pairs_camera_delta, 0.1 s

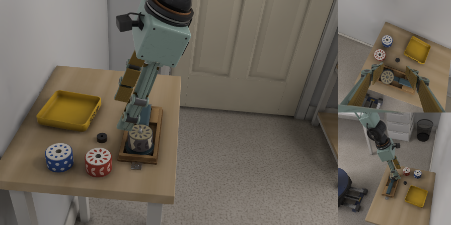R -97 -13 831, -39 71 58, -16 -67 72, 85. Camera 609, 7 -80 -60

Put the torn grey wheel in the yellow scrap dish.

position x=+23 y=+5 z=-3 rotation rx=-1.9 ry=-0.7 rz=+9.0
